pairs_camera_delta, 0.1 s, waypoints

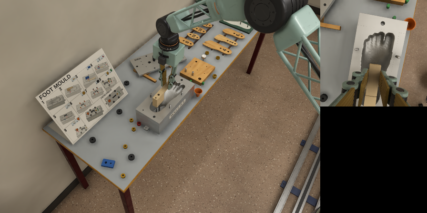R 35 -118 1355, -1 62 78, 83 44 -34, 26. Base. Camera 1187, 1 -62 -79

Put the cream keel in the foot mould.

position x=+7 y=+2 z=+12 rotation rx=+0.0 ry=+2.1 rz=+1.6 grip=-9 | base forward=+0 left=+0 turn_left=+0.0
